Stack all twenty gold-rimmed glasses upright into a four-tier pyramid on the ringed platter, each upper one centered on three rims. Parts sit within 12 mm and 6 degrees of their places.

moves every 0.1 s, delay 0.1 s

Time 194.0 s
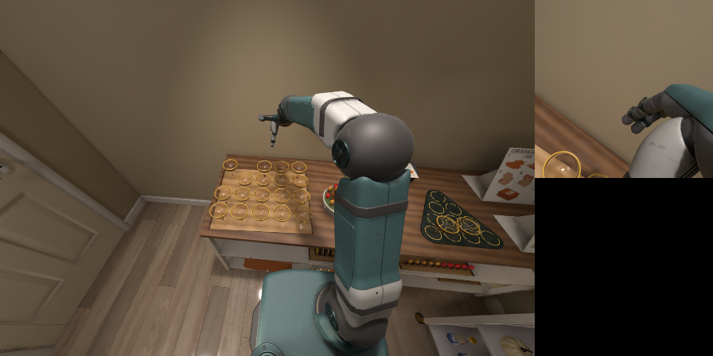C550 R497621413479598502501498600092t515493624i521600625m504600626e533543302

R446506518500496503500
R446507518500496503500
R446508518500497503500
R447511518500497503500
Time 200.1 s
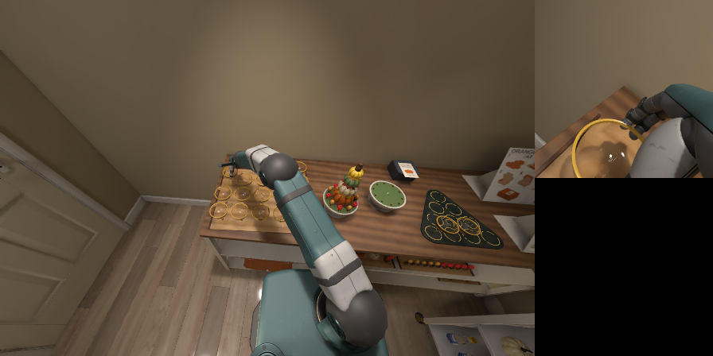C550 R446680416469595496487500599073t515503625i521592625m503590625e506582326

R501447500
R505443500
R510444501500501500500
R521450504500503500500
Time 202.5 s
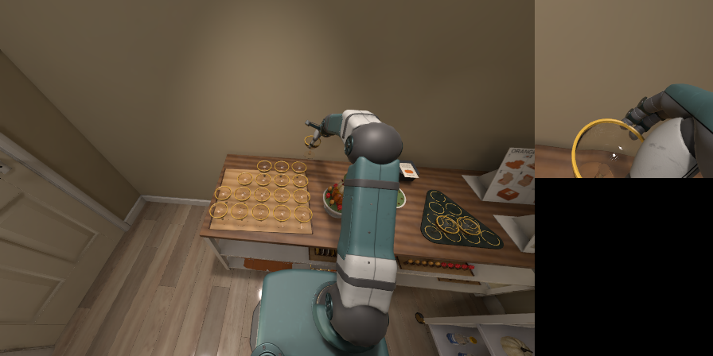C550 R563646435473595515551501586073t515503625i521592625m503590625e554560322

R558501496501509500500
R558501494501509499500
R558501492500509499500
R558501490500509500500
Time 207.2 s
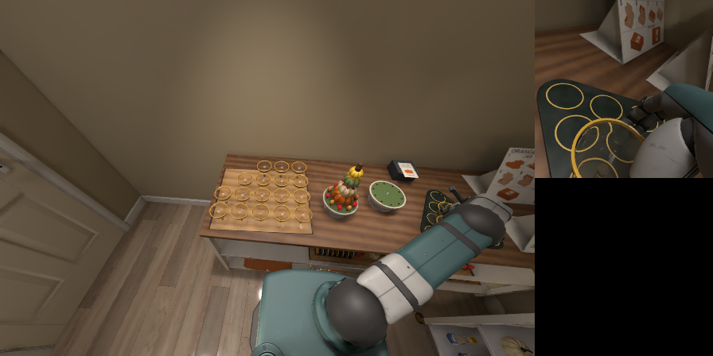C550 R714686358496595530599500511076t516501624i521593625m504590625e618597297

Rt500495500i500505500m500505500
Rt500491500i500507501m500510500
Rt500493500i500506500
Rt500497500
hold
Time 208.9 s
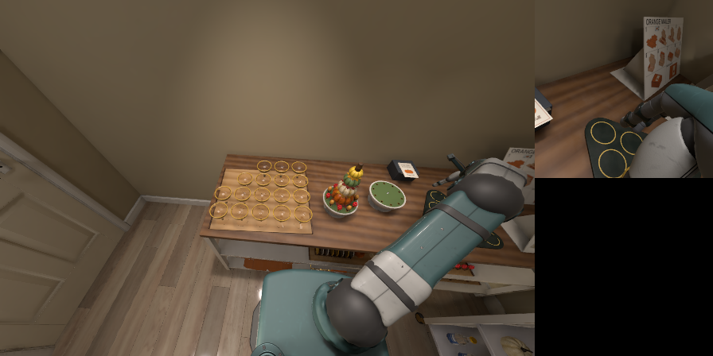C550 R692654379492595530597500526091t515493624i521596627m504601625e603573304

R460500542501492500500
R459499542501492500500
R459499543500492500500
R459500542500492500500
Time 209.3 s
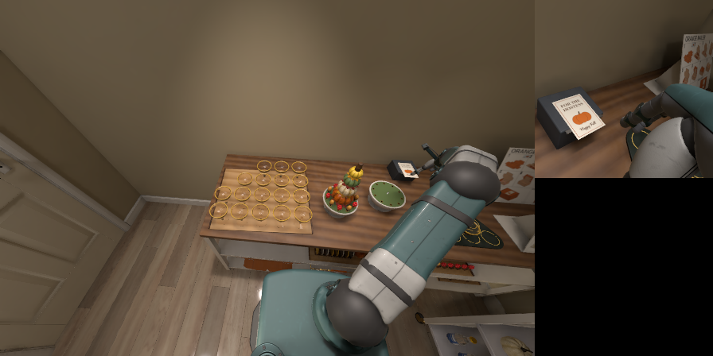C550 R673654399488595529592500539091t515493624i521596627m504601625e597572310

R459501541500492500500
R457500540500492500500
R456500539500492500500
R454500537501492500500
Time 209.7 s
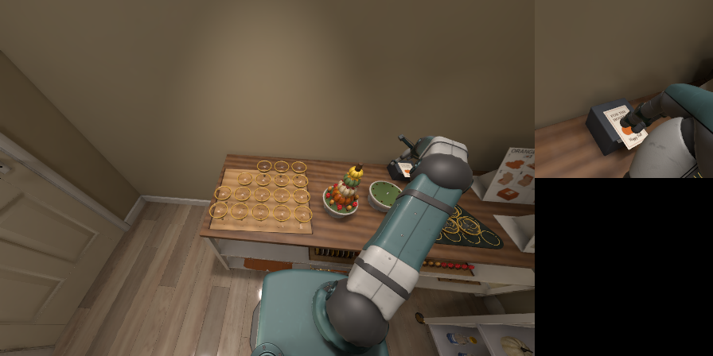C550 R657654414484595528587500549091t515493624i521596627m504601625e590574317

R453500534501492500500
R451499531501492500500
R450499529500492501500
R448499527500492501500
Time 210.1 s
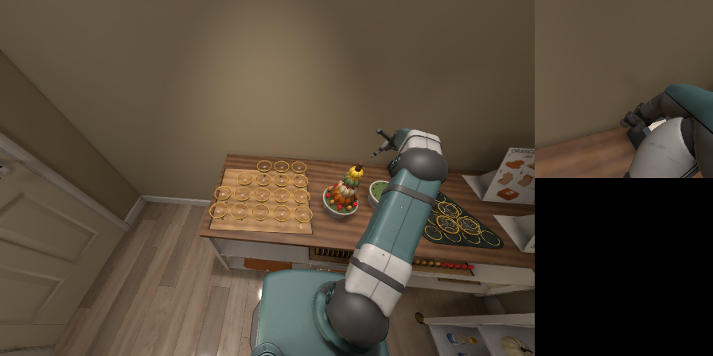C550 R636654428481595527581500559091t515493624i521596627m504601625e582575323

R447500524501492500500
R446500521501492500500
R444500518500492501500
R444500515500492501500
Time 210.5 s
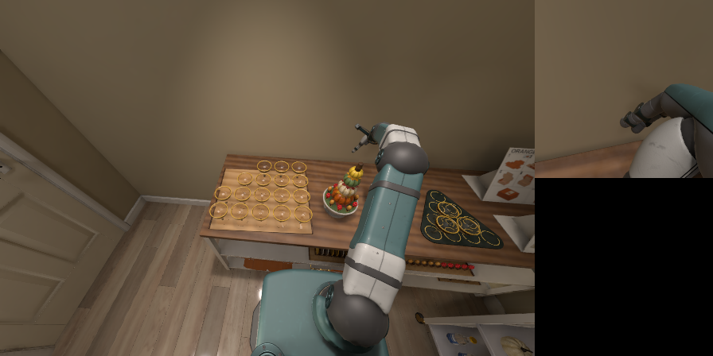C550 R614654437478594525573500568091t515493624i521596627m504601625e573573326

R443500512500492500500
R443499509501492500500
R442499506500492501500
R442500503500492501500
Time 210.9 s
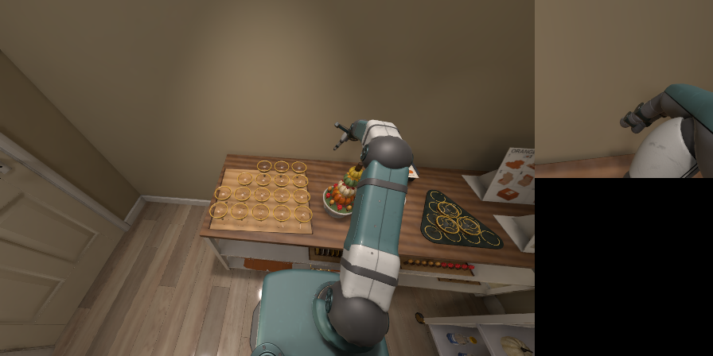C550 R589654441474594522564500577091t515493624i521596627m504601625e564570327

R442500501500492500500
R442500498500492500500
R442499496500492501500
R442500493500492501500
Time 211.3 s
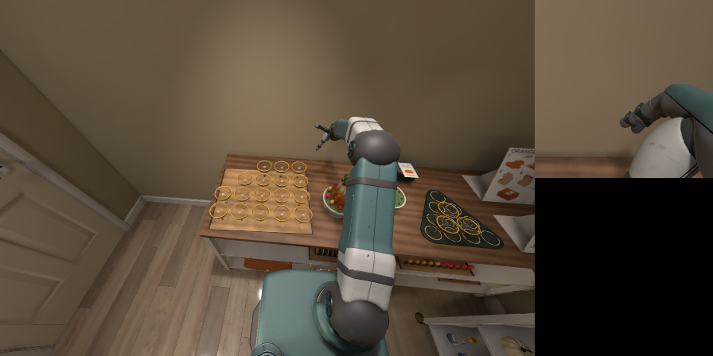C550 R565654441471594519554500584091t515493624i521596627m504601625e554565326

R443500491500492500500
R443500489500492500500
R443499488500492501500
R444500485500492501500
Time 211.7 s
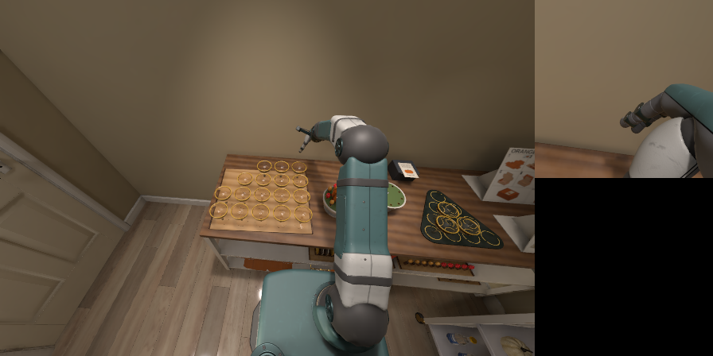C550 R541654436469594515544500590091t515493624i521596627m504601625e545561324

R444500483500491500500
R445500482500491500500
R445499481500491501500
R445500479500491501500
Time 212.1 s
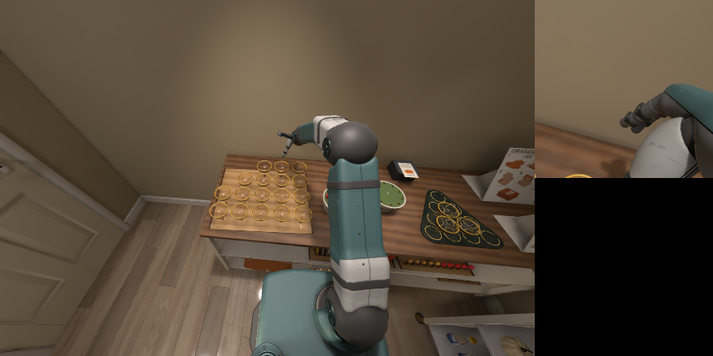C550 R517653428467594512531499595091t515493624i521596627m504601625e536557320

R446500478500491501500
R447500477500491501500
R447500475499491501500
R447499475499491500500
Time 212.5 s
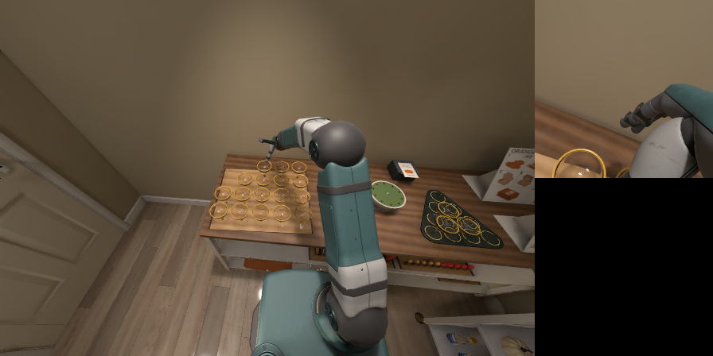C550 R495653418465593507519500598091t515493624i521596627m504601625e529555315

R447499475500490500500
R447500475500490501500
R447500474500491501500
R447500474500491501500
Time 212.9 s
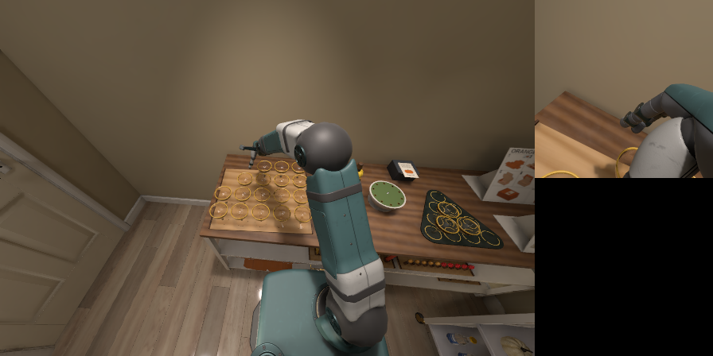C550 R473653407464593502504500600091t515493624i521596627m504601625e521554312

R447500474500490500500
R447500475500490500500
R447500475500491501500
R448502474500491501500
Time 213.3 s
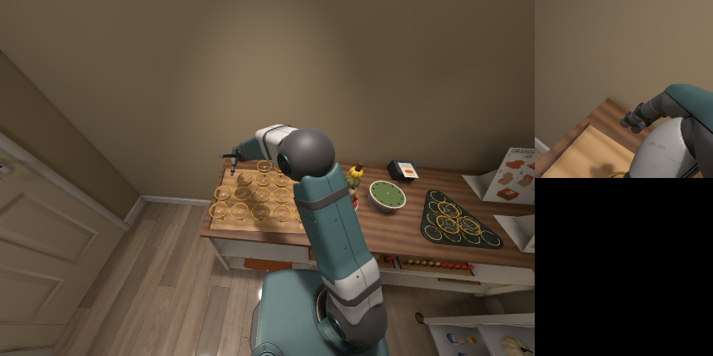C550 R451653396464593497490500599091t515493624i521596627m504601625e512555308

R448504474500491501500
R449509475500491501500
R453515477500492500500
R467520483499495500500
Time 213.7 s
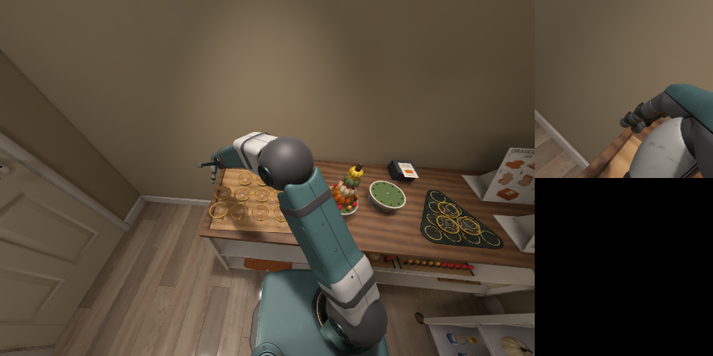C550 R429656385464593492477500597091t515493624i521596627m504601625e503559307

R481521490500497501500
R492513495500499501500
hold
hold
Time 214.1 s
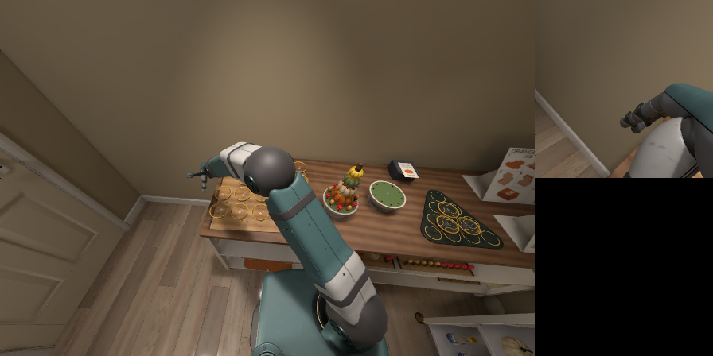C550 R422663381464593490473500596091t515493624i521596627m504601625e499563308

R501500500
hold
hold
B500500502
B500500506
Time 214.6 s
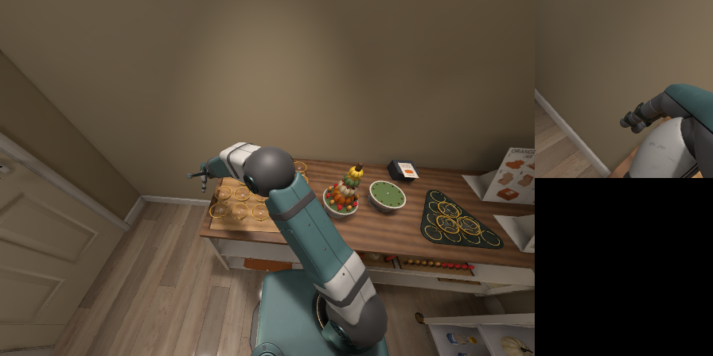C550 R422663381464593490473500596091t515493624i521596627m504601625e499563308

B500500513
B500500521
R499500500 B500500528
B500500535
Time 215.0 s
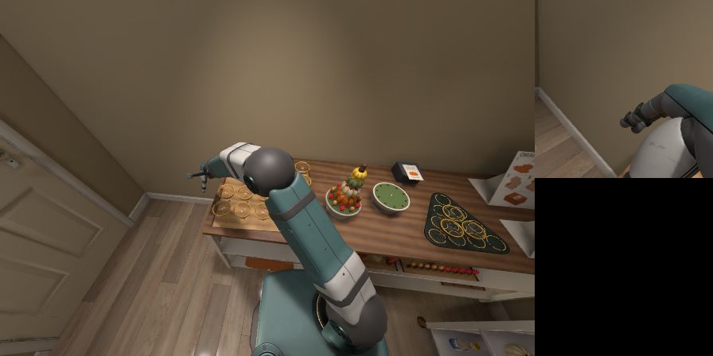C550 R422663381464593490473500596091t515493624i521596627m504601625e498563307

R500500499 B500500541
B500500547
B500500553
R500500500 B500500558
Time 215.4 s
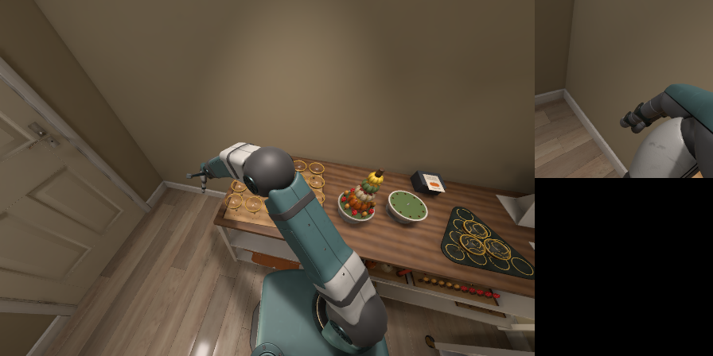C550 R422663381464593490473500596091t515493624i521596627m504601625e498563307

R499500500 B500500563
B500500568
R500499499 B500500572
B500500575
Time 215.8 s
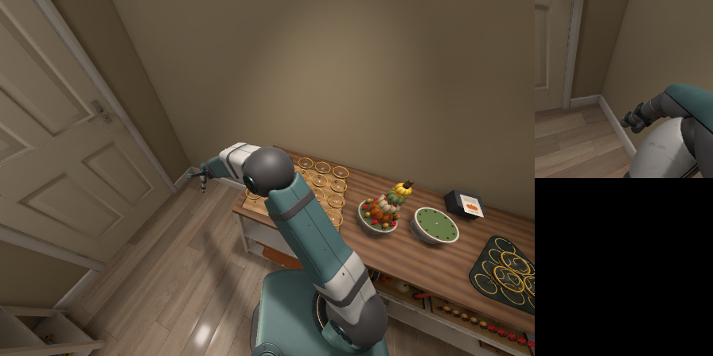C550 R421663381464593490473500596091t515493624i521596627m504601625e497563306

B500500578
R500500500 B500500581
B500500583
B500500584
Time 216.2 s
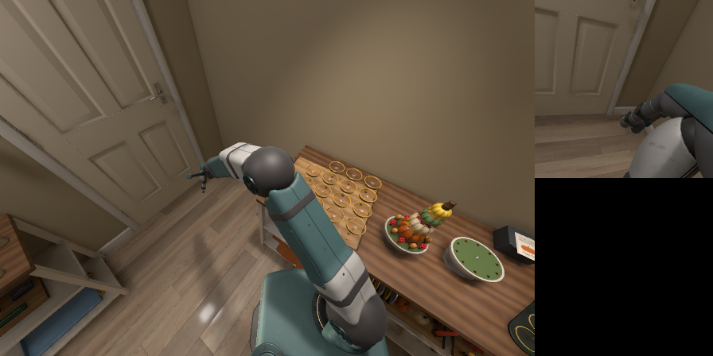C550 R421663381464593490473500596091t515493624i521596627m504601625e497563306

B500500585
R500500499 B500500585
B500500584
B500500583
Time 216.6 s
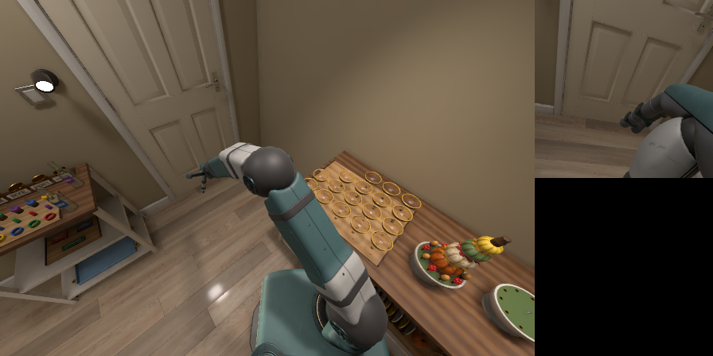C550 R421663381464593489473500596091t515493624i521596627m504601625e497563306

B500500581
B500500580
B500500577
B500500573
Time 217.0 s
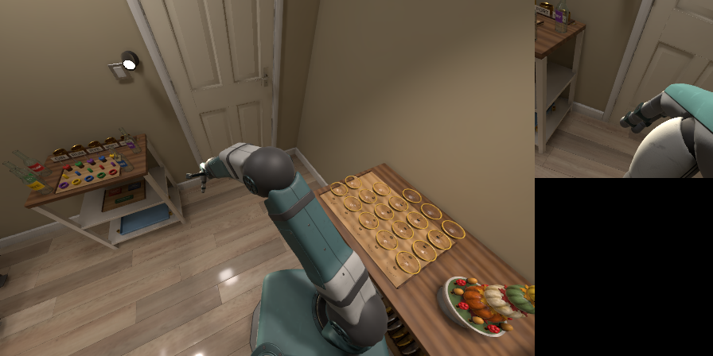C550 R421663381464593489473500596091t515493624i521596627m504601625e497563306

B500500569
B500500565
R501500500 B500500559
B500500554
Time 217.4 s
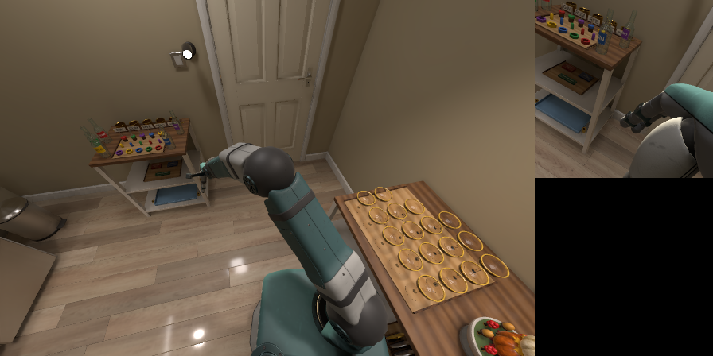C550 R421663381464593490473500596091t515493624i521596627m504601625e498563307

R501499501 B500500548
B500500543
B500500536
B500500530
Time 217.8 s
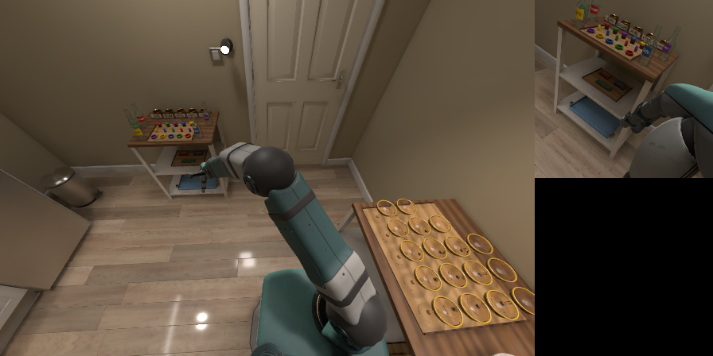C550 R422663381464593490473500596091t515493624i521596627m504601625e499563308

B500500523
R501500500 B500500515
R501500501 B500500508
B497500503
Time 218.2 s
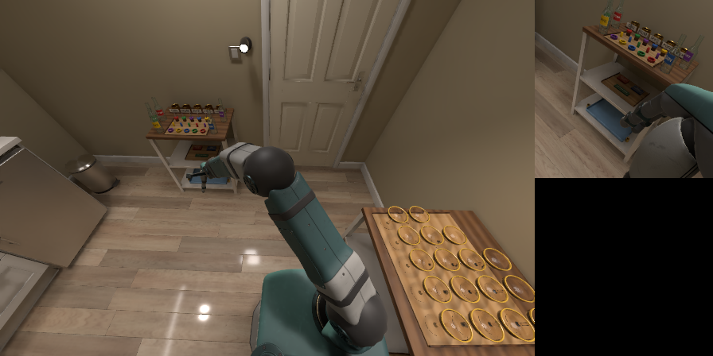C550 R422663381464593490473500596091t515493624i521596627m504601625e499563308

B488500500
B474500499
B460500499
B449500499
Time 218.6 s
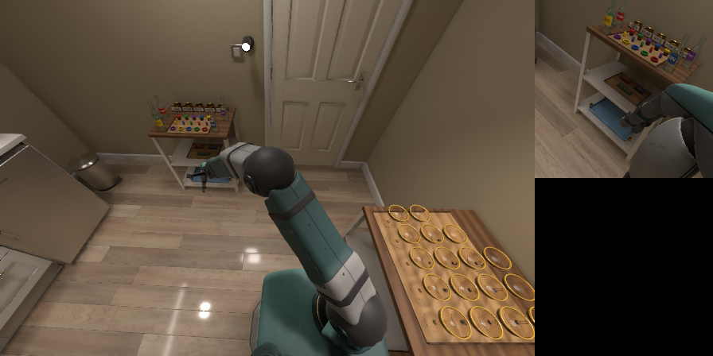C550 R422664381464593489473500596091t515493624i521596627m504601625e499563304

B443500499
B440500499
B440500499
B445500499
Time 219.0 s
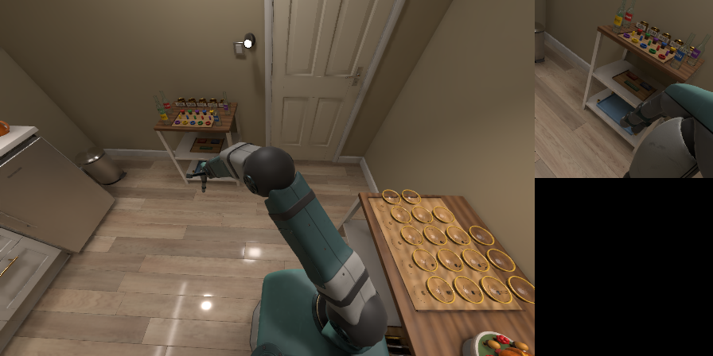C550 R422663382464593490473500596091t515493624i521596627m504601625e499563305

B453500499
B465500499
B479500500
B492500499
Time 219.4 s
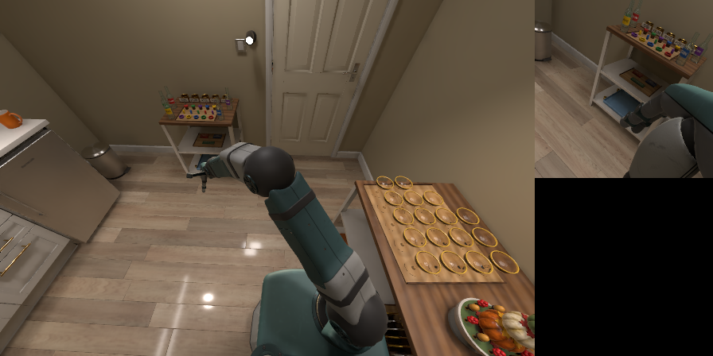C550 R422663382464593490473500596091t515493624i521596627m504601625e499563308

B499500496
B501500489
B501500481
B500500474
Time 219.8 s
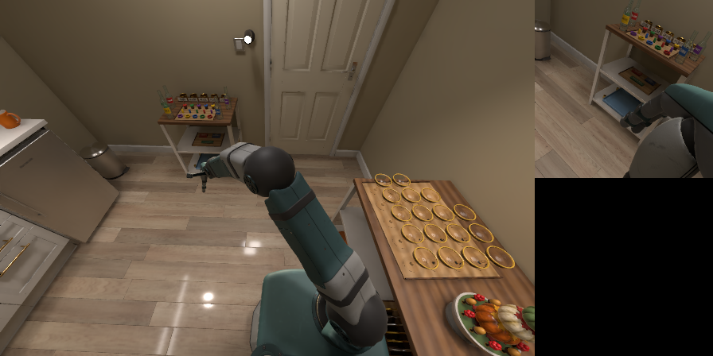C550 R422663382464593490473500596091t515493624i521596627m504601625e500563308

R501500501 B500500468
B500500461
R501500500 B500500455
B500500449
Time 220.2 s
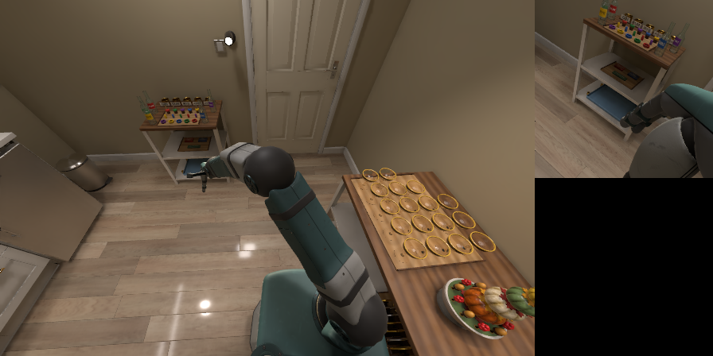C550 R422663382464593490473500596091t515493624i521596627m504601625e501563309

R501500500 B500500444
B500500439
B500500434
R501499500 B500500429
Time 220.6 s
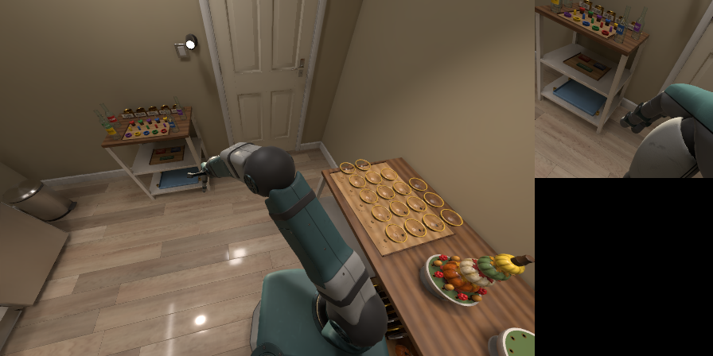C550 R422663382464593490473500596091t515493624i521596627m504601625e501563309

R501499501500500500500 B500500426
B500500423
B500500420
B500500418
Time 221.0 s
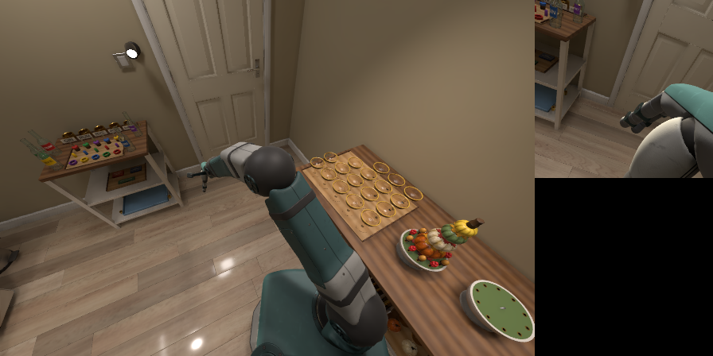C550 R422663382464593490473500596091t515493624i521596627m504601625e502563309

R501500500 B500500416
B500500416
B500500415
B500500415
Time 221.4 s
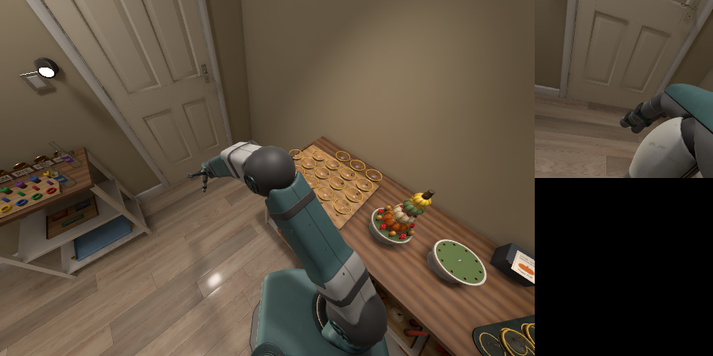C550 R422663382464593490473500596091t515493624i521596627m504601625e502563309

B500500416
B500500418
B500500419
B500500422
